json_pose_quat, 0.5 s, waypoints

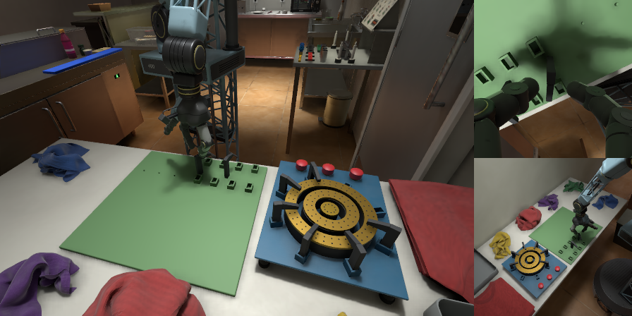R 414 327 121, -2 -5 -100, -30 -95 5, 33, tips 0 -30 176, 30 125 157, 0 27 178, -30 123 159. Camera 889 744 533, -70 -39 -60, -47 88 -3
{"arm": {"position": [0.414, 0.327, 0.121], "rotation": [0.026, 0.988, -0.155, -0.004], "gripper": 0.033, "thumb": [0.000, -0.030, 0.176], "index": [0.030, 0.125, 0.157], "middle": [0.000, 0.027, 0.178], "ring": [-0.030, 0.123, 0.159]}}

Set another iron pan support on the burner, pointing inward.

{"arm": {"position": [0.412, 0.329, 0.092], "rotation": [0.026, 0.986, -0.165, -0.004], "gripper": 0.017, "thumb": [0.000, -0.020, 0.176], "middle": [0.000, 0.019, 0.178], "ring": [-0.030, 0.125, 0.157]}}
